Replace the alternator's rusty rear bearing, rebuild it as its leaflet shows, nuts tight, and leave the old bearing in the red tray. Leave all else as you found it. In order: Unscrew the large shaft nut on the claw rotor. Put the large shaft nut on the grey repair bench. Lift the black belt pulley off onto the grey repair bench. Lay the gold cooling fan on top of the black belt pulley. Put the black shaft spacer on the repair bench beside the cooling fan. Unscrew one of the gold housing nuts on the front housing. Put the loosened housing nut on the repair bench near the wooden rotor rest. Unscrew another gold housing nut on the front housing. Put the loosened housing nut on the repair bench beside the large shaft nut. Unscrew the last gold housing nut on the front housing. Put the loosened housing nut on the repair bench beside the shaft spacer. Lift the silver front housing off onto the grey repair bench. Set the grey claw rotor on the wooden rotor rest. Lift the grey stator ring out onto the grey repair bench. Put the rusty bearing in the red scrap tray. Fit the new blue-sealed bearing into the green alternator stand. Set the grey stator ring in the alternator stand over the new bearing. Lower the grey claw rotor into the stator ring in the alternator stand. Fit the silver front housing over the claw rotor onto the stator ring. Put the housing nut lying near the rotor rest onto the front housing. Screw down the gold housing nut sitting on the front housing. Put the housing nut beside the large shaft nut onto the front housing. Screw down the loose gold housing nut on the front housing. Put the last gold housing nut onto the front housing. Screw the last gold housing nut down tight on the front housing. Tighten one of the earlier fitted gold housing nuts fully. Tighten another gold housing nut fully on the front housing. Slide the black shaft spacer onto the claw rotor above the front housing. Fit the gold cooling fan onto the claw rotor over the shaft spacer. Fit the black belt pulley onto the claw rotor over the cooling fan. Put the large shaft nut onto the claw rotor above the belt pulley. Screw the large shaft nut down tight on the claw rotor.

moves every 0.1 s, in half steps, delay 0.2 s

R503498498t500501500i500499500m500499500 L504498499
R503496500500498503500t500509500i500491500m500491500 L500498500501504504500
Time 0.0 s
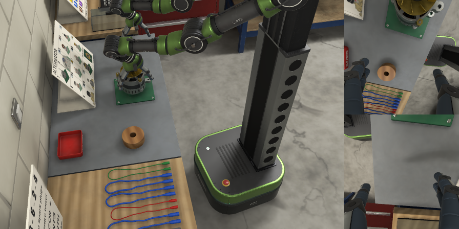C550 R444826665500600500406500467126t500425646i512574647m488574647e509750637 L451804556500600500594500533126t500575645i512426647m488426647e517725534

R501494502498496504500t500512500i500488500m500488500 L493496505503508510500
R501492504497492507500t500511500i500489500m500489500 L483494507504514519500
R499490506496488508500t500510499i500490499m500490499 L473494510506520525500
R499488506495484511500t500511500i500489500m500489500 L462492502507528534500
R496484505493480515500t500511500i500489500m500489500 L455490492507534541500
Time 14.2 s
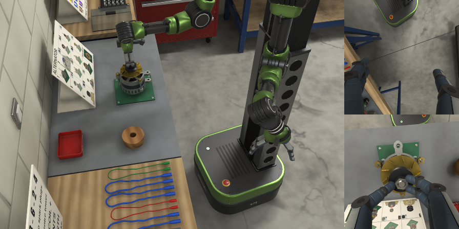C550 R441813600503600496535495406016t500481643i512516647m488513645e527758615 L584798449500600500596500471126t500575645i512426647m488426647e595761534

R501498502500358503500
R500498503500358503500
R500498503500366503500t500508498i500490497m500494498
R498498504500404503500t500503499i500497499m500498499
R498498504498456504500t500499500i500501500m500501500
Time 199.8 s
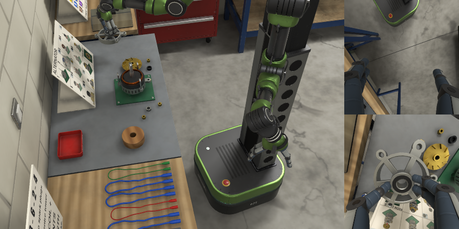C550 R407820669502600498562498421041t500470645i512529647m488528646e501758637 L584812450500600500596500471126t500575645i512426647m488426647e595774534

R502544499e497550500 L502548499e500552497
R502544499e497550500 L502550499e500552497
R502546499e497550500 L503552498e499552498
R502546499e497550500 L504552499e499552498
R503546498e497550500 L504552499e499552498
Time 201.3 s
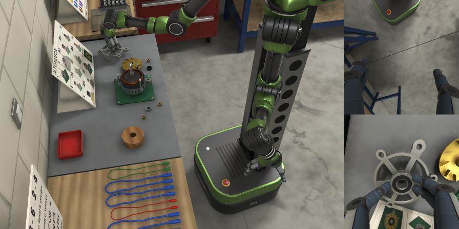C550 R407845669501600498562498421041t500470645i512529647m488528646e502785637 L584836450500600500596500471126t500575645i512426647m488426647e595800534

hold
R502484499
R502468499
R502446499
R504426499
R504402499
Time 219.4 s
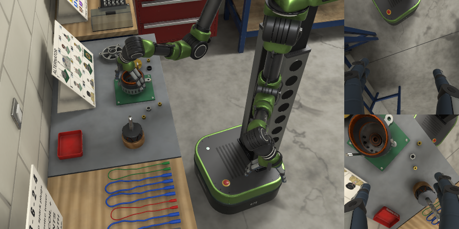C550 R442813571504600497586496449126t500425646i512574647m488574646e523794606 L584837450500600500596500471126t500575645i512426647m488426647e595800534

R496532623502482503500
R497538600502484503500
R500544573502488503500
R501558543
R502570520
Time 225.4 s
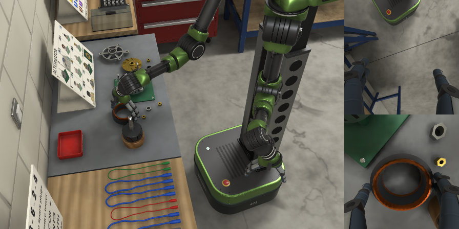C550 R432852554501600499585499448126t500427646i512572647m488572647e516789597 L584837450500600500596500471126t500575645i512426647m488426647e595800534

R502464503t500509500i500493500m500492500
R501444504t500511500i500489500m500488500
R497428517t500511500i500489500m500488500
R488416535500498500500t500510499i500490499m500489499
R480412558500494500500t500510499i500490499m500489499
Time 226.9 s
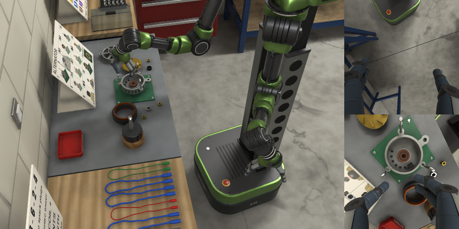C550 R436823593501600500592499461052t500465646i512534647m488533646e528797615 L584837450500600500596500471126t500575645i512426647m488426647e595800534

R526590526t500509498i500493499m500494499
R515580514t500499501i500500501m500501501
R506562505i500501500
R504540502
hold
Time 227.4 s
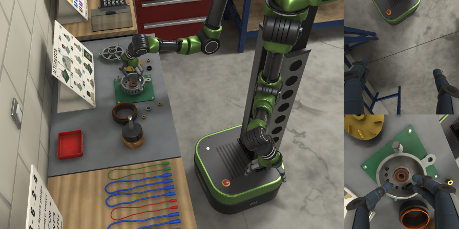C550 R441840600501600500593499464045t500469645i512530647m488531647e538800620 L584837450500600500596500471126t500575645i512426647m488426647e595800534

hold
hold
hold
R500504500
R500510500
R500512500
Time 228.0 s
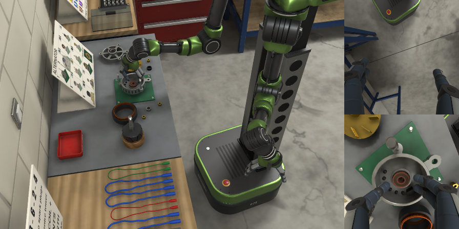C550 R441843600501600500593499464047t500467646i512532646m488532647e538800620 L584837450500600500596500471126t500575645i512426647m488426647e595800534

R501512502
R501512502
R501512502t500505500i500496500m500495500
Ri500495500
Rt500505500m500495500
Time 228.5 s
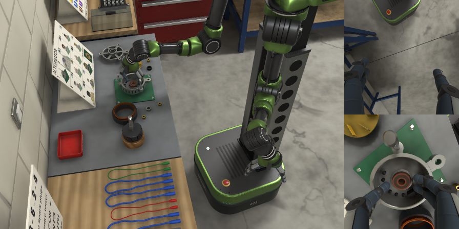C550 R441846600501600500593499464046t500468646i512531646m488531647e539800620 L584837450500600500596500471126t500575645i512426647m488426647e595800534

Rt500506500i500495500m500494500
Rt500506500i500495500m500495500
Rt500506500m500494500
Rt500503500i500496500m500494500
Rt500500499i500496501m500494500
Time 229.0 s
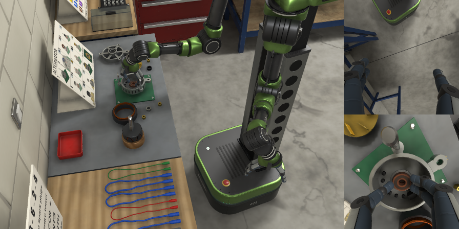C550 R441846600501600500593499464030t500476646i512524646m488523647e539800620 L584837450500600500596500471126t500575645i512426647m488426647e595800534

R503500500i500496500m500500499
Rt500499500i500495500m500501499
Ri500494500
hold
Ri500494499
Ri500493499
Rt500502499i500497499
Rt500509497i500491497m500494499
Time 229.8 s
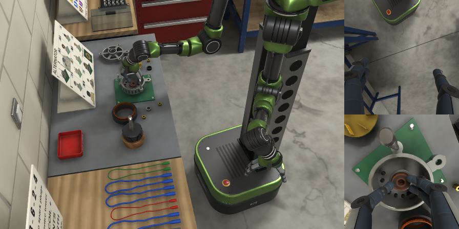C550 R441846599501600500593499464027t500476646i512519648m488522646e539800620 L584837450500600500596500471126t500575645i512426647m488426647e595800534

R500500503t500516495i500486495m500489497
R500498503t500518493i500482493m500486495
R500496503
R501494502
R501492502
R501488502
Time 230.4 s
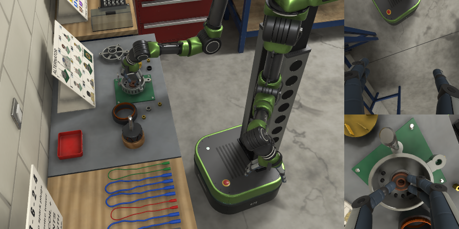C550 R441846599501600500593499464023t500479645i512519647m488519646e539800620 L584837450500600500596500471126t500575645i512426647m488426647e595800534

R501482502
R501470502
R501454502
R500446497
R497446490
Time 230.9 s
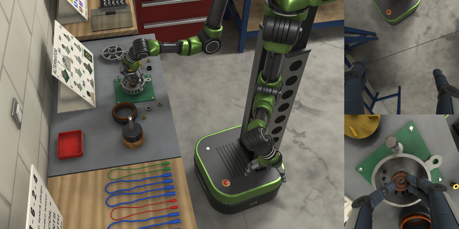C550 R441841600501600500593499464023t500479645i512519647m488519646e538800620 L584837450500600500596500471126t500575645i512426647m488426647e595800534

R490454473
R482462451500498500500
R474472425
R465478402500496500500
R459484387
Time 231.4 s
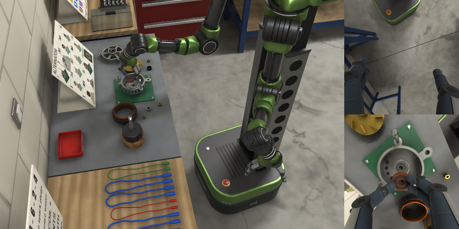C550 R438832592501600500593499464023t500479645i512519647m488519646e532798617 L584837450500600500596500471126t500575645i512426647m488426647e595800534

R458488378500496500500
R458492378
R458496378
R458500378498496501500
R459504380
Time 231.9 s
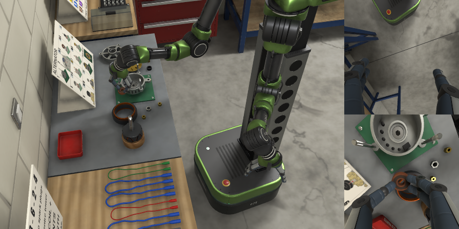C550 R429830567501600500594499466023t500479645i512519647m488519646e518792604 L584837450500600500596500471126t500575645i512426647m488426647e595800534

R462510387498496501500
R467514401
R473518424
R483520448
R490518473
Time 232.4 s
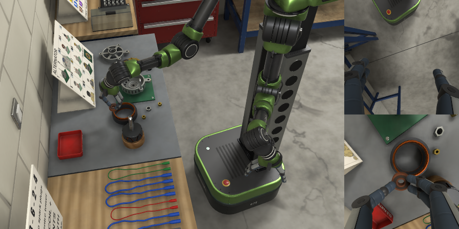C550 R421833544501600500595499468023t500479645i512519647m488519646e507781590 L584837450500600500596500471126t500575645i512426647m488426647e595800534

hold
R500502497500498500500
R501498502
hold
hold
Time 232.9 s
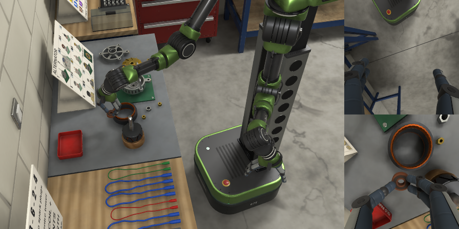C550 R420835540501600500595499469023t500479645i512519647m488519646e505778587 L584837450500600500596500471126t500575645i512426647m488426647e595800534

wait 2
B502498502
B507492507
B515483515
B524474523
B531467530
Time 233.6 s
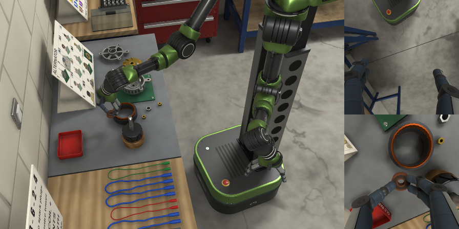C550 R418835539501600500596499470023t500479645i512519647m488519646e500778588 L584837450499600500596501473126t500575645i512426647m488426647e592800536

B537461535
B541457539
B544455542
B545454543
B544455542
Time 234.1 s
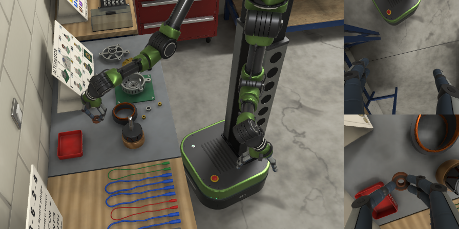C550 R399836530501600500598499483023t500479645i512519647m488519646e473778588 L575837463500600500599500485126t500575645i512426647m488426647e571800549

B542457540
B538460537
B533465532
B526472526
B518480518
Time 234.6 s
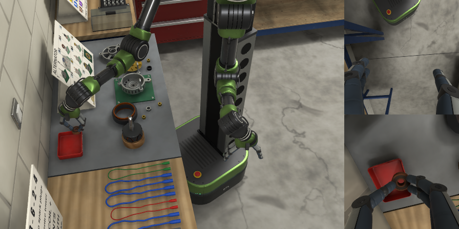C550 R379836514501600500600499498023t500479645i512519647m488519646e445778584 L563837475500600500600500500126t500575645i512426647m488426647e547800560

B510488511
hold
hold
hold
hold
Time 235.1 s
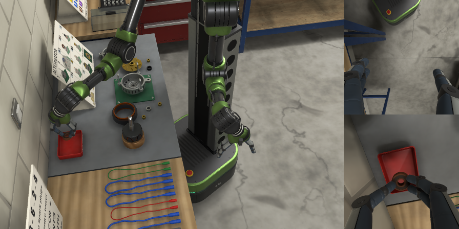C550 R373835509501600500600499503023t500479645i512519647m488519646e438779582 L559836479500600500600500505126t500575645i512426647m488426647e541800562

hold
hold
hold
hold
hold
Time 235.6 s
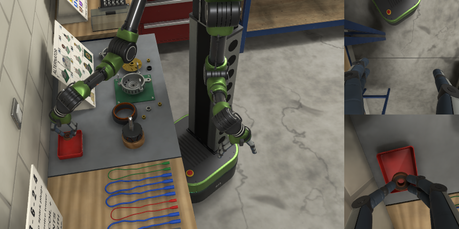C550 R373836509501600500600499503023t500479645i512519647m488519646e438778582 L559837479500600500600500505126t500575645i512426647m488426647e541800562

hold
R501498502
hold
hold
R499506506
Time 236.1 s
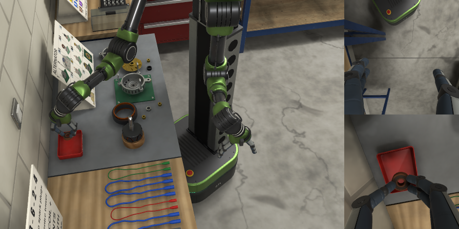C550 R373835509501600500600499503023t500479645i512519647m488519646e438778582 L559837479500600500600500505126t500575645i512426647m488426647e541800562

R499516508
R498530511500502500500
R498540511
R499540508
R499532506
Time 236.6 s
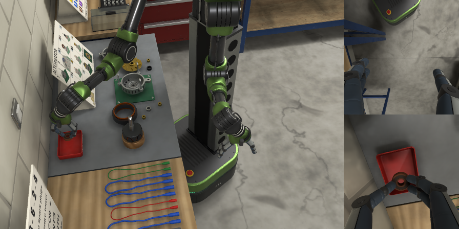C550 R373839510501600500600499502023t500479645i512519647m488519646e438779582 L559837479500600500600500505126t500575645i512426647m488426647e541800562

R500518503
hold
hold
hold
R500506500
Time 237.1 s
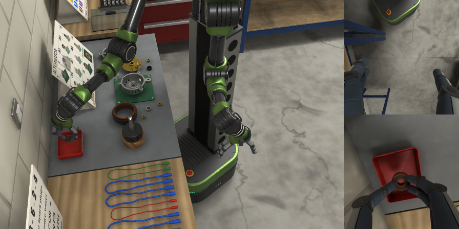C550 R373844510501600500600499502023t500479645i512519647m488519646e437778582 L559837479500600500600500505126t500575645i512426647m488426647e541800562

R499516496
R499526496
R500532497
R501534502
R502532503
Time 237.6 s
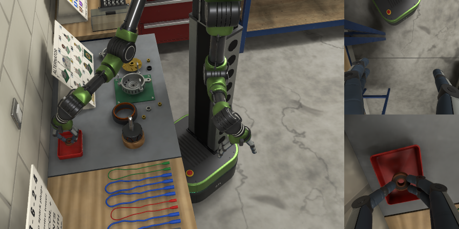C550 R373848509501600501600499502023t500479645i512519647m488519646e437777581 L559837479500600500600500505126t500575645i512426647m488426647e541800562

R500524503
R501518502i500483493m500488496
R501510502498502501500t500511496i500490496m500494498
Rt500498500i500502499m500504500
Rt500490501i500511500m500511501
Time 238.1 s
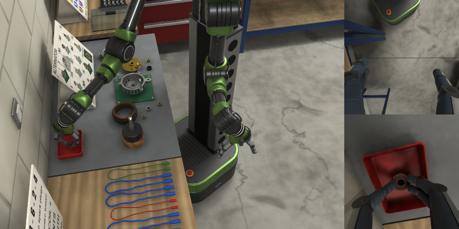C550 R373854509501600500600499502023t500479645i512519647m488519646e436775579 L559837479500600500600500505126t500575645i512426647m488426647e541800562

R501500504t500488501i500513500m500513501
Rt500487501i500511500m500509501
Rt500494500i500505499m500504500
Rt500499500
hold
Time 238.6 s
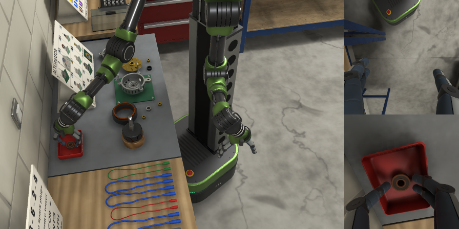C550 R373854510501600500600499501047t500466645i512531647m488531647e436776580 L559837479500600500600500505126t500575645i512426647m488426647e541800562

R501490502t500501500i500501500m500501500
R501478502
R503466505
R506454513
R516446530500502500500
R528442554500504500500
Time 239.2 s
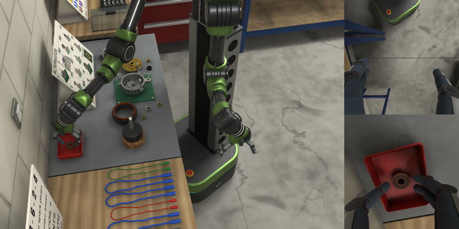C550 R373851510500600500600500501047t500467645i512532646m488531647e437778581 L559837479500600500600500505126t500575645i512426647m488426647e541800562

R540442577500508500500
R548444596502508499500
R553446609500510497500
R553450617502510499500
R551452621502510499500
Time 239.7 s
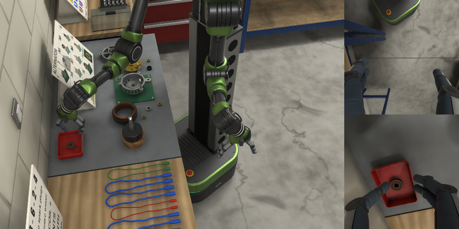C550 R380839523500600500600500497047t500467645i512532646m488532647e446790596 L559837479500600500600500505126t500575645i512426647m488426647e541800562

R547456621502512499500
R544456624502512499500
R540458626502512499500
R534460628502512499500
R530460628502512499500
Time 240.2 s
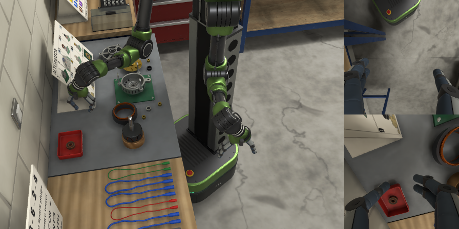C550 R390829548501600500599499489047t500467645i512532646m488532647e457798615 L559837479500600500600500505126t500575645i512426647m488426647e541800562

R524462630500512500500
R519462631500512500500
R515464632502512499500
R510466632502512499500
R503468633503512500500
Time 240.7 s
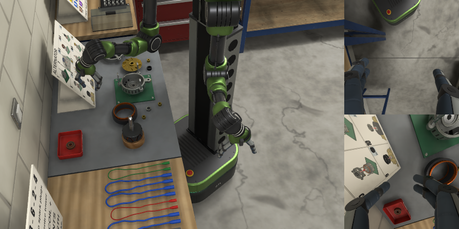C550 R395821575501600499598499480047t500467645i512532646m488532647e467801630 L559837479500600500600500505126t500575645i512426647m488426647e541800562

R498468632503512500500
R490468632503512500500
R484470634500514500500
R479472633500514500500
R472474630500514500500
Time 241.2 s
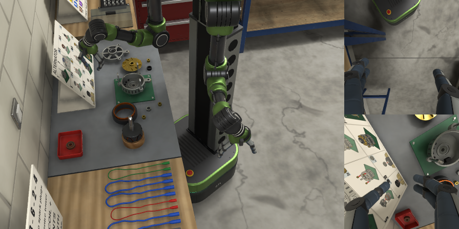C550 R395814603501600499596499472047t500467645i512532646m488532647e476801636 L559837479500600500600500505126t500575645i512426647m488426647e541800562

R467476629503512500500
R458480628503512500500
R453482627503512500500
R446484624501512502500
R442486622501514502500
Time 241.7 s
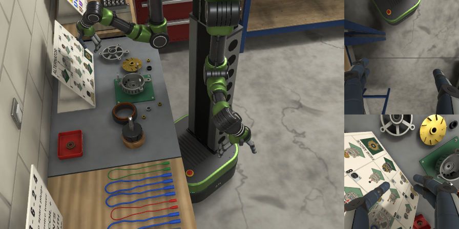C550 R388809631501600499593498463047t500467645i512532646m488532647e473801634 L559837479500600500600500505126t500575645i512426647m488426647e541800562

R436488621501516502500
R432492619503518500500
R429498614503520500500
R425502612503522500500
R422508607501520502500
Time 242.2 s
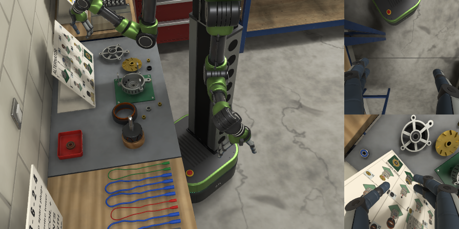C550 R374806656501600499588499453047t500467645i512532646m488532647e456800637 L559837479500600500600500505126t500575645i512426647m488426647e541800562

R419516604501516502500
R417526601501510502500
R422542590501506502500
R431558576501506502500
R451580555501502502500
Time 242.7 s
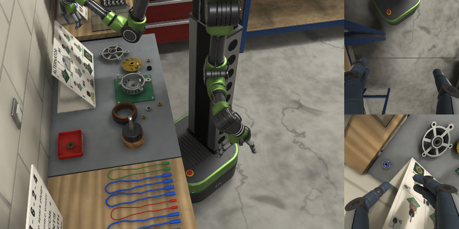C550 R357810679501600499582498442047t500467645i512532646m488532647e440795645 L559837479500600500600500505126t500575645i512426647m488426647e541800562

R470598531501498502500
R489614513501494502500
R498624501501494502500
R502622496
R503612498501496502500
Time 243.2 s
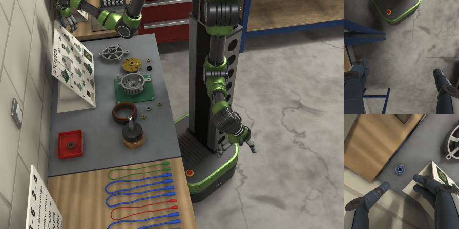C550 R348829688502600499582498442047t500467645i512532646m488532647e440795647 L559836479500600500600500505126t500575645i512426647m488426647e541800562

R502590499
R502568499
R503542498
R504520499
hold
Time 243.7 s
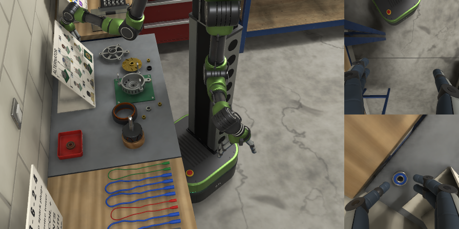C550 R348850688501600500583499444047t500467645i512532646m488532647e442796646 L559836479500600500600500505126t500575645i512426647m488426647e541800562

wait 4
R502498499
hold
hold
R496500498
R490504497
R490508497
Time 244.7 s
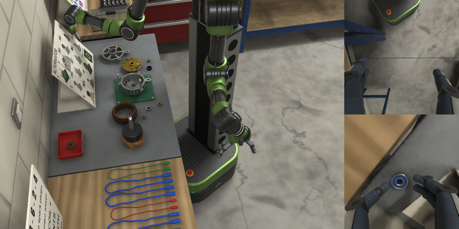C550 R348852688501600500583499444047t500467645i512532646m488532647e442796646 L559837479500600500600500505126t500575645i512426647m488426647e541800562

R494514499
R500514500
R503512500t500504500i500496500m500496500
R503508500t500505500m500495500
Rt500505500i500496500m500495500
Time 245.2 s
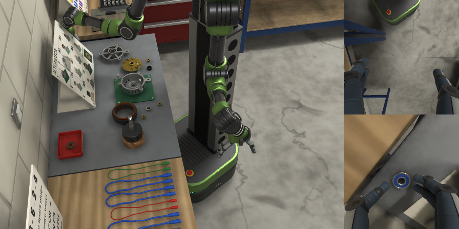C550 R346854687501600500583499444047t500467645i512532646m488531647e441795646 L559837479500600500600500505126t500575645i512426647m488426647e541800562

Rt500505500i500496500m500495500
Rt500505500i500496500m500495500
Rt500505500i500496500m500495500
Rt500505500i500496500m500495500
Rt500505500i500496500m500495500
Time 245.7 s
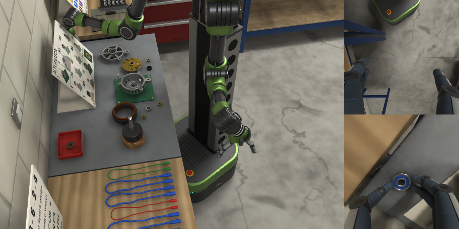C550 R346855687501600500583499444033t500475645i512525646m488524647e441795646 L559837479500600500600500505126t500575645i512426647m488426647e541800562

Rt500500501i500496500m500495500
Rt500499500i500496501m500499500
Ri500496501
Ri500495500
Rt500506499i500497499m500495499
Rt500513496i500492497m500490497
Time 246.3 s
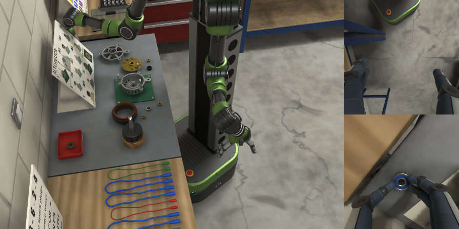C550 R346855687501600500583499444026t500477646i512519647m488520647e441795646 L559837479500600500600500505126t500575645i512426647m488426647e541800562

Rt500520493i500487495m500485495
Rt500516493i500488495m500486495
R503498500t500514495i500490496m500488496
R503496500t500513495m500489496
R503494500
R500492500
R500490500
R502486499
